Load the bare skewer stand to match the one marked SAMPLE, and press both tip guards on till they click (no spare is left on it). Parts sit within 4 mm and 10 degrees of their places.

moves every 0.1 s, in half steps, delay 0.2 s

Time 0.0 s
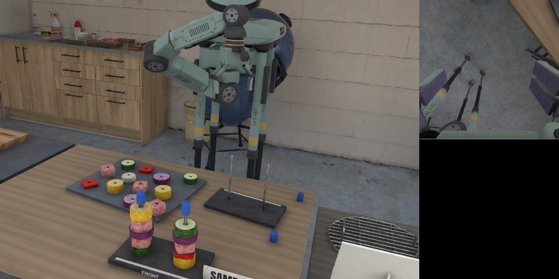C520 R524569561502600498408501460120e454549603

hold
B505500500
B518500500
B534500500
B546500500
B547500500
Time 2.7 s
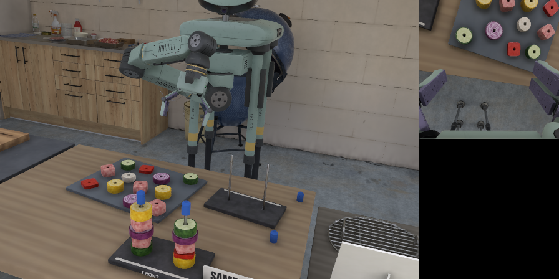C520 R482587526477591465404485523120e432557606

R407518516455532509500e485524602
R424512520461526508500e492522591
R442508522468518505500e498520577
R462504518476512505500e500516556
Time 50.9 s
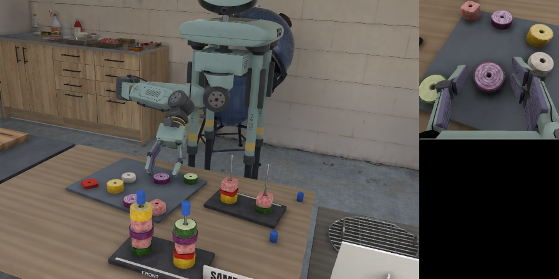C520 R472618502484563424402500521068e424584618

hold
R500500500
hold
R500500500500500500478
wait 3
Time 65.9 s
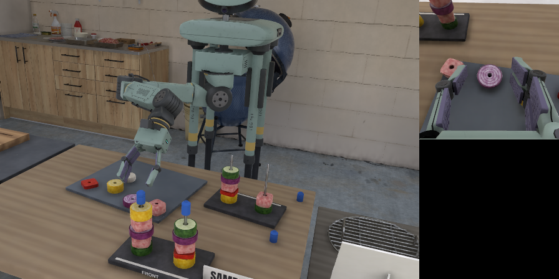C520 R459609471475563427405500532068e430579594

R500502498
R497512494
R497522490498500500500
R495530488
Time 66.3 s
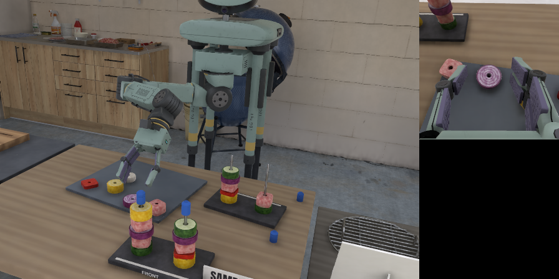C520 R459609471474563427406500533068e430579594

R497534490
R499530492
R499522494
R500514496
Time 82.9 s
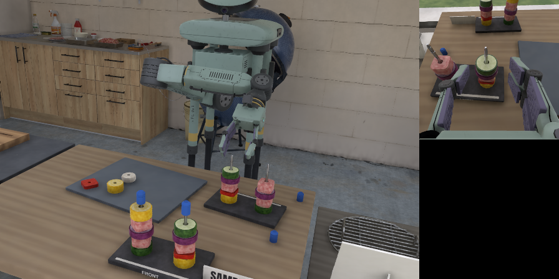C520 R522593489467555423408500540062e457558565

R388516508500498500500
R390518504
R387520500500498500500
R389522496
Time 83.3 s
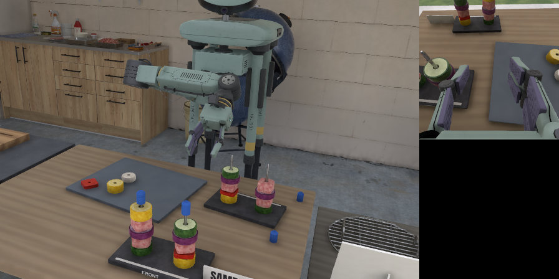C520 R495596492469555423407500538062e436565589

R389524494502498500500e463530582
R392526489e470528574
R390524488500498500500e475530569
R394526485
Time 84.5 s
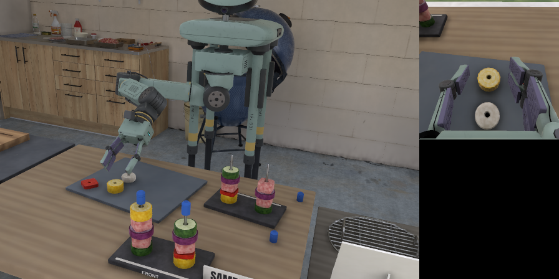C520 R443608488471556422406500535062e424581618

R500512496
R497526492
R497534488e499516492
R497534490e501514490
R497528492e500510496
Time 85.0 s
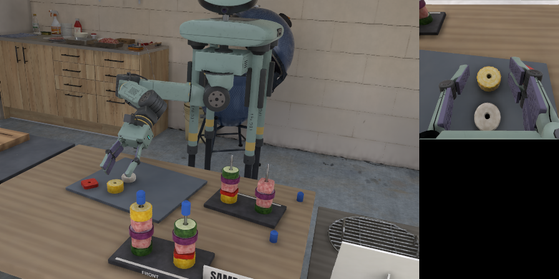C520 R443612487471556423406500535062e424582617

R497524494e500516496
R500516496e500508498
R500510498e500508498
Re500502500
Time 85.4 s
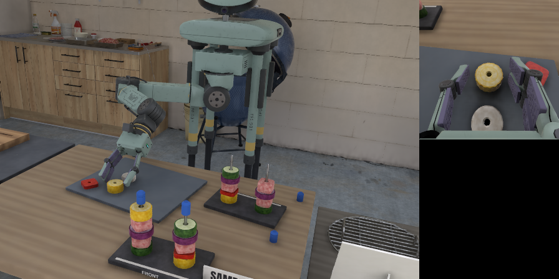C520 R442617485471556422406500535062e424585616

hold
hold
R500500500
R500500500500500502478
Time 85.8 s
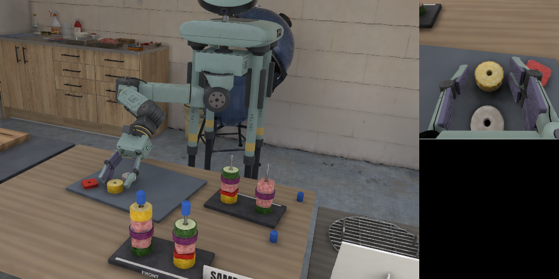C520 R442618485471556422406500535062e424586616

hold
R500500500500500500500
hold
hold
hold
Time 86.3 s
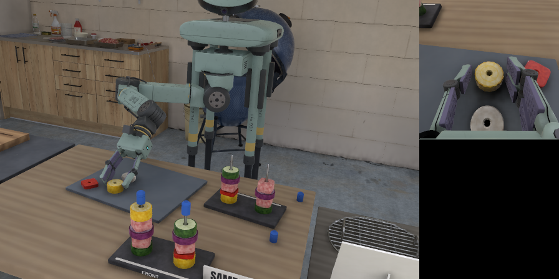C520 R442618485471556423406499535050e424586616

hold
hold
R500496500
R504478498
R514454497
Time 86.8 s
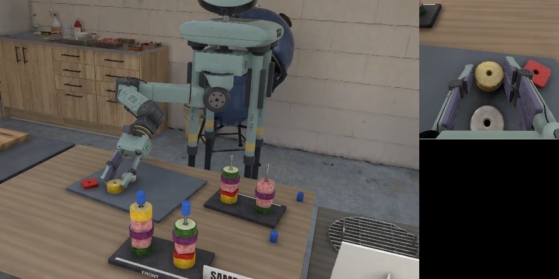C520 R442618485471556423406500535045e424586616

R537438492
R563432485500498500500
R584436479500496500500e518452446
R592446476500496500500
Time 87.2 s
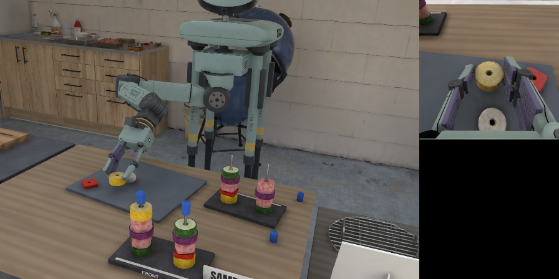C520 R447608484471556422406500535045e425579611

R598452475500496500500
R600458475500494500500
R598462477500494500500
R602464477500494500500
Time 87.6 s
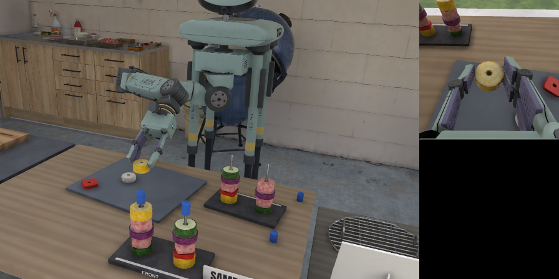C520 R464598479473556422405500532045e429572601

R600466477498496500500e545464433
R602470477500494500500
R604470479500494500500
R602472479500494500500
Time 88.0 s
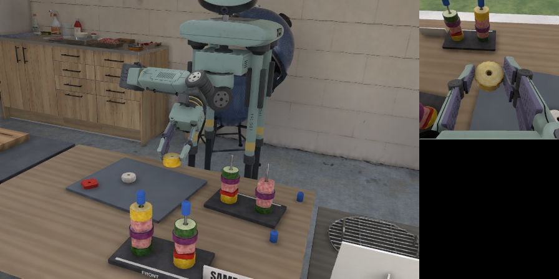C520 R485590474476556421404500529045e437566587

R607474481500494500500
R609476482500494500500
R607480485498496500500e565506433
R607482487498496500500e569514432
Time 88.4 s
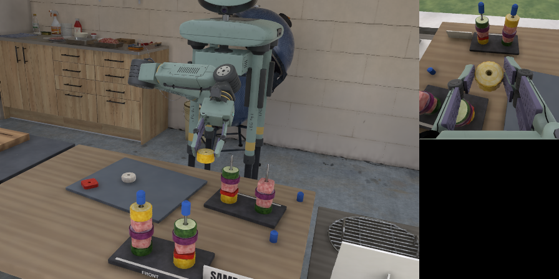C520 R507584469479556420403500525045e448560573

R608490491500496500500
R602492493500496500500
R588500499498496500500
R568504499
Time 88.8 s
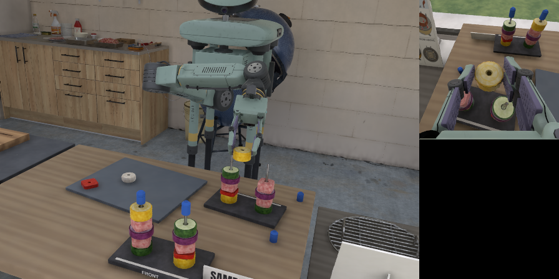C520 R532581466482556419402499522045e466560557

R536504500500498500500
hold
hold
hold
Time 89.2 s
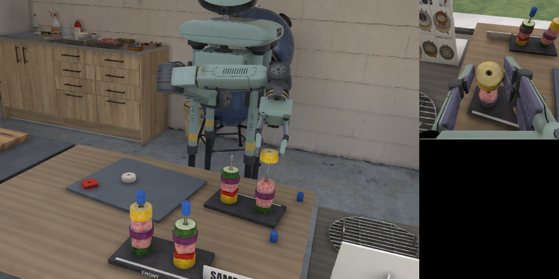C520 R544581466483556419402499521045e473559553

R500506502
R498514502
R498518500
R500522500
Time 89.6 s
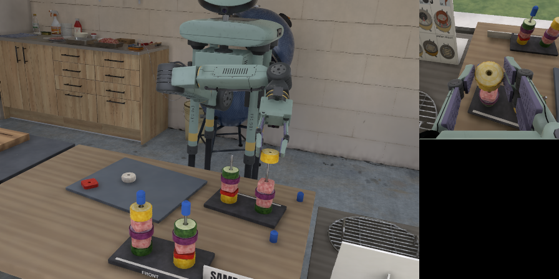C520 R544581466483556419402499520045e473559553

R500526500
R500532500
R500538500
R500540500
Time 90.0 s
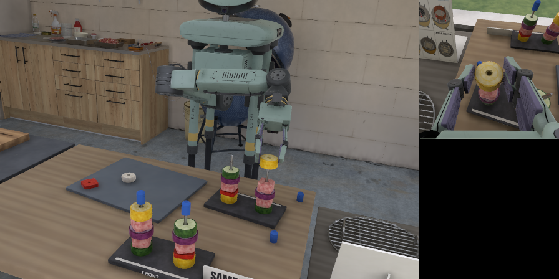C520 R544586466483556419402499520045e472561553

R500534500
R500526500
R500516500
R500508500
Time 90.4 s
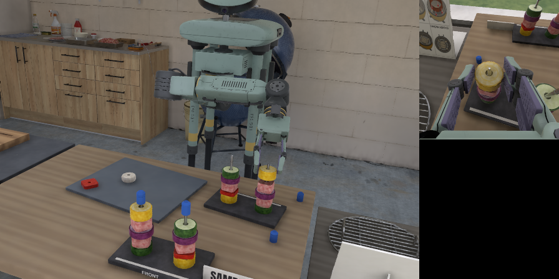C520 R544594466483556419402499520045e471565552

hold
hold
hold
R500500500500500500515
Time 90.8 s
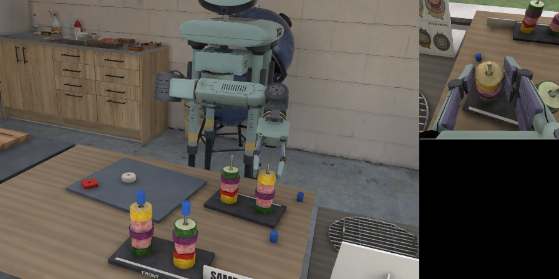C520 R544596466483556419402499520045e471566552

hold
hold
hold
hold
hold
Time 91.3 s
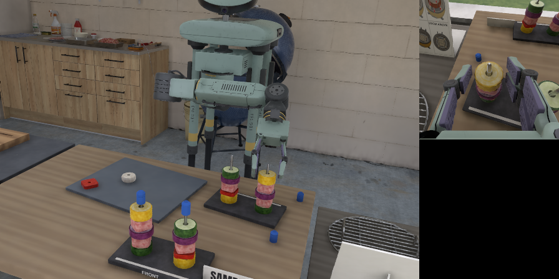C520 R544596466483556419402499520058e471566552

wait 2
R509494523500500500496
R519488546500496500500
R539496564500484500500
R558512570502470500500
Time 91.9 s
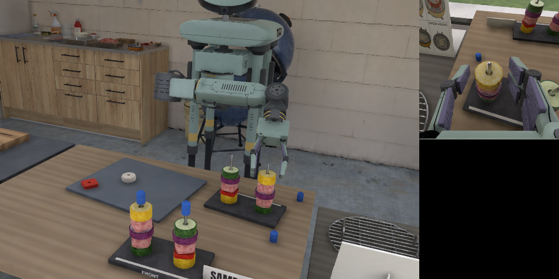C520 R544596467483556419402499520060e471566552

R565530559502464500500
R565542547502462500500
R566552537502460500500
R566554531502462500500
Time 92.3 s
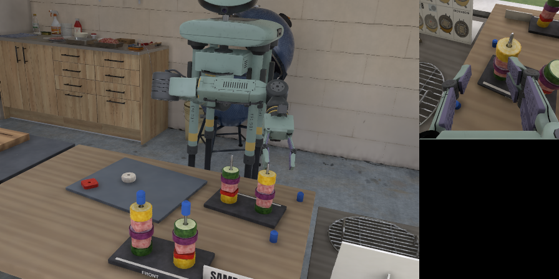C520 R557599482501556417400499499056e468568553

R559550526502470500500
R546540517502478500500
R525522509500488498500e502508498
R508508503e500502500
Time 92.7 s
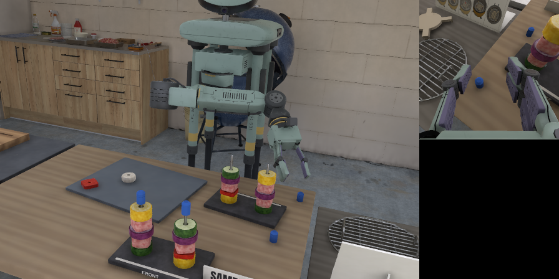C520 R568608487518557420403499477056e468573551

R500500500
hold
R500502498500500500486
R500512496
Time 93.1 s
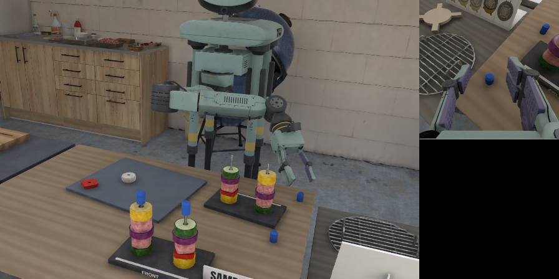C520 R572611488523557421404500472056e468575551

R499524492502498500500
R501534490
R501534490
R503528492
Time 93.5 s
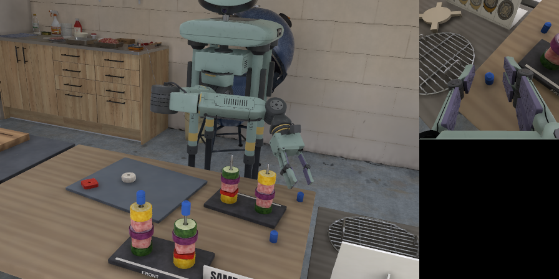C520 R572614488523557422404500471042e468576551

R501524494
R502516496
R502510498
hold
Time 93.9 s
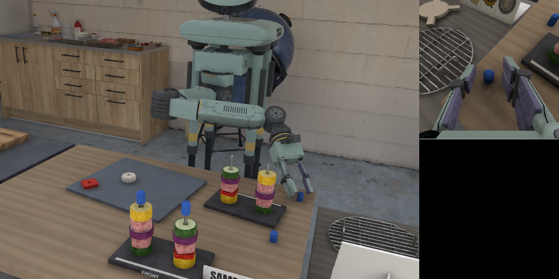C520 R572620486524558422404500471042e469580550

hold
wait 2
R500502500500500500460
R500502500500500500460
R500500500500500500460
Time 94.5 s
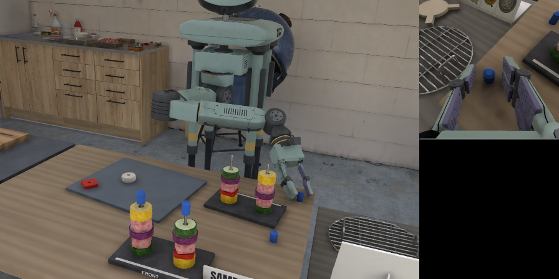C520 R572621485524558422404500471042e469581550

hold
hold
hold
hold
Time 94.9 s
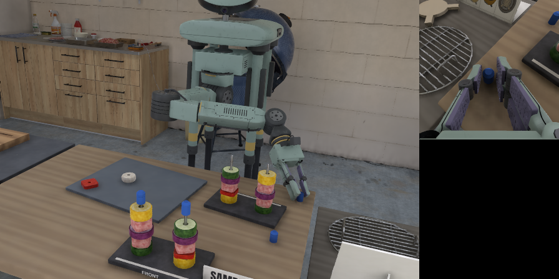C520 R572621485523558422404500471019e469581550

R500500500
hold
hold
R500488500
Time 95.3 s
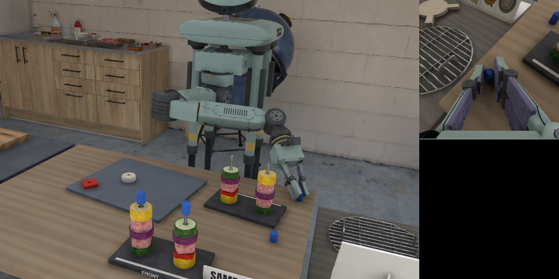C520 R572621485524558422404500471015e469581550

R498464498e500474504
R491438491500502500500e497458508
R480416482
R467404471500504500500
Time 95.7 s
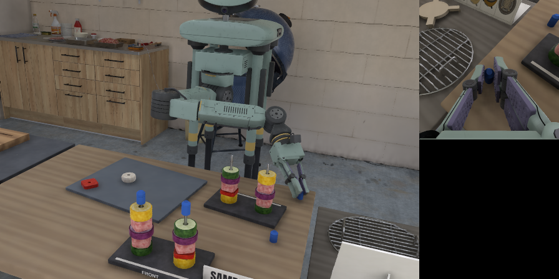C520 R572616485523557422404500471014e469577550

R458402466500504500500
R450408461500506500500
R443414458
R433426455500506500500
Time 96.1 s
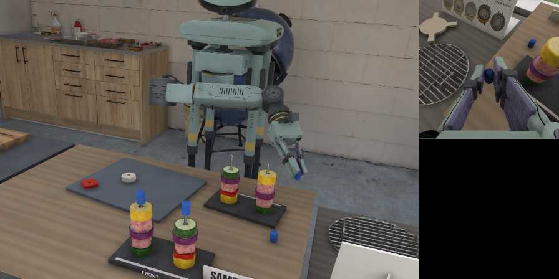C520 R565597479521558421404500474014e465568555

R424440452
R427460454498504500500
R439482460498504500500
R461498474
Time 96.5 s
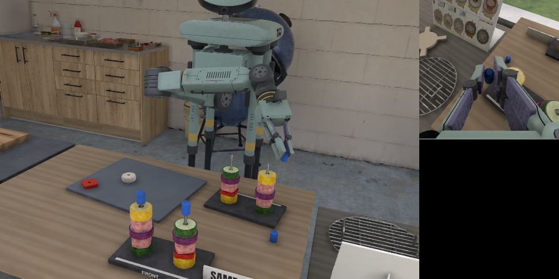C520 R552584471519558421403500477014e461565559

R481502488
hold
hold
hold
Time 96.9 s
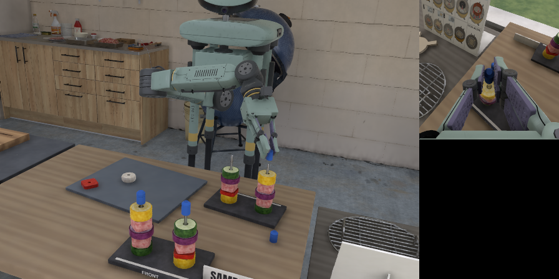C520 R543581466518557420402500478014e457566561

hold
R502506500
R502514500
R502518500
R500518500
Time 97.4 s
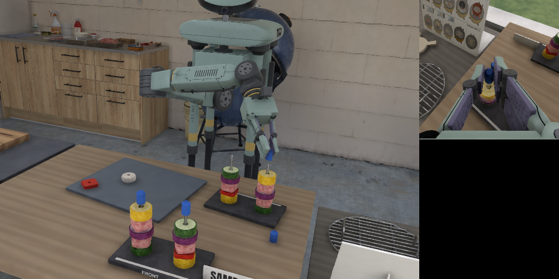C520 R543582466517557420402500479014e457566561

R500518502
R500520502
R502522500
R502520500
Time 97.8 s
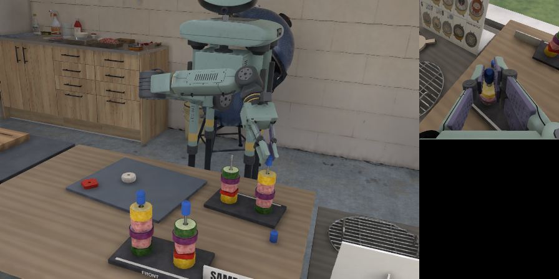C520 R543586466517557420402500479015e457568561

R502516500
R502516498
R502522498
R502526496
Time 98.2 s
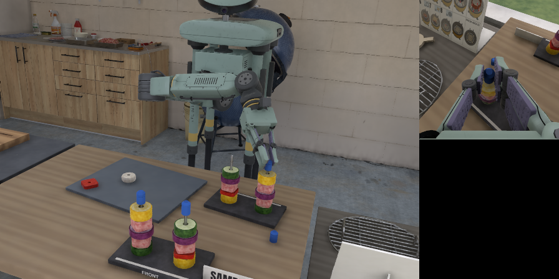C520 R543589466517557420402499479016e456569561

hold
hold
R502516498
R502508498e502490502
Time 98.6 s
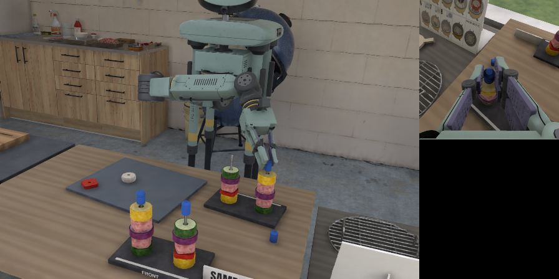C520 R543589466517556419402499479016e456570561

R502502500
R502498500
hold
hold
